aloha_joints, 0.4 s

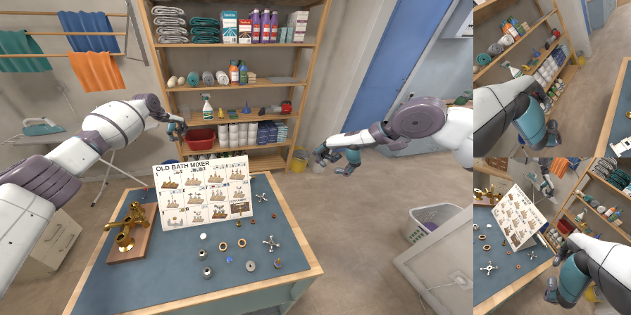R joints 99 96 -84 127 93 -58 2, 486 -419 341, -1 0 -100, 87 50 0, 14, tips 24 35 133, 26 83 135, 9 55 93. L joints 87 25 -65 53 77 -63 -13, 952 153 268, -1 0 -100, -82 57 1, 16, tips 25 -32 134, 25 -84 135, 8 -55 93. Torso joints 560. Base. Camera 131 -19 705, 79 -15 -59, -18 -98 0
[1.510, 0.434, -1.131, 0.917, 1.338, -1.095, -0.223, 0.14, 0.025, -0.032, 0.134, 0.025, -0.084, 0.135, 0.008, -0.055, 0.093, 1.721, 1.673, -1.461, 2.217, 1.617, -1.010, 0.035, 0.12, 0.024, 0.035, 0.133, 0.026, 0.083, 0.135, 0.009, 0.055, 0.093, 0.560, 0.000, 0.000, 0.000]

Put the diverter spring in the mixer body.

[1.509, 0.429, -1.130, 0.907, 1.340, -1.091, -0.228, 0.14, 0.025, -0.032, 0.134, 0.025, -0.084, 0.135, 0.008, -0.055, 0.092, 1.720, 1.669, -1.463, 2.212, 1.615, -1.008, 0.033, 0.12, 0.024, 0.034, 0.133, 0.026, 0.083, 0.135, 0.009, 0.055, 0.092, 0.560, -0.002, 0.001, 0.000]
